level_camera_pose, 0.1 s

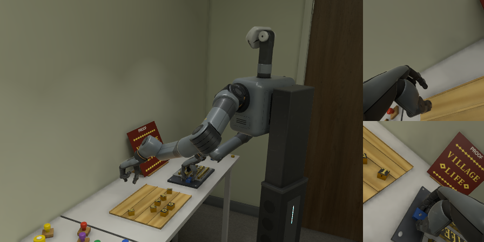R 57 781 1644, 4 100 -2, -89 5 45, 21, tips 17 27 123, 25 65 125, 6 65 124, -14 43 56. L -229 680 1400, -3 100 2, 98 3 -22, 16, tips 16 -24 123, 25 -68 125, 6 -44 75, -13 -40 66. Base. Camera 1613, 1 27 96, 100 -2 0
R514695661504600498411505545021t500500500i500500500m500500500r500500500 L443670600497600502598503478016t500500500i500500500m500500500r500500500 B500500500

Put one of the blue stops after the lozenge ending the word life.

R515696661500600501411500545007t503512497i499492498m500496498 L443670600497600502598504478016
